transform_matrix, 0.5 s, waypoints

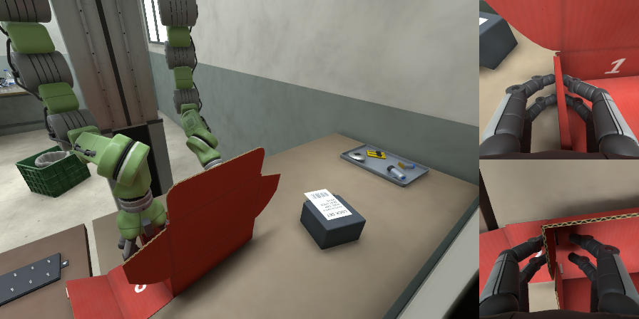R 491 -114 36, 0 1 -100, 1 100 1, 30, tips 18 -23 146, 18 23 146, -18 23 146, -18 -23 146. L 543 114 46, 80 0 -60, -2 -100 -2, 5, tips 18 8 145, 18 -13 145, -18 -10 144, -18 12 145. Base. Camera 886 -161 488, -69 53 -50, 61 80 1
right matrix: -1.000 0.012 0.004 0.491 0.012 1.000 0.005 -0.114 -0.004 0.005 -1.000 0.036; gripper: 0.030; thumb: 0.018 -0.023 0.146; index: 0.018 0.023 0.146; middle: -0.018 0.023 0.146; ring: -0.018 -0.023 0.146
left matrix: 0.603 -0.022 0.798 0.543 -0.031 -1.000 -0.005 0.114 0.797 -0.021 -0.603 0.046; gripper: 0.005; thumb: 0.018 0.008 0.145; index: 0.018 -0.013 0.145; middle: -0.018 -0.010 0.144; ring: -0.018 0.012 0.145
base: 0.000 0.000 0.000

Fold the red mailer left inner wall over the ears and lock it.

right matrix: -1.000 0.004 -0.004 0.493 0.004 1.000 0.005 -0.115 0.004 0.005 -1.000 0.035
left matrix: 0.574 -0.008 0.819 0.544 -0.027 -1.000 0.009 0.116 0.819 -0.027 -0.574 0.037; gripper: 0.000; thumb: 0.018 0.005 0.144; index: 0.018 -0.008 0.144; middle: -0.018 -0.006 0.143; ring: -0.018 0.008 0.143
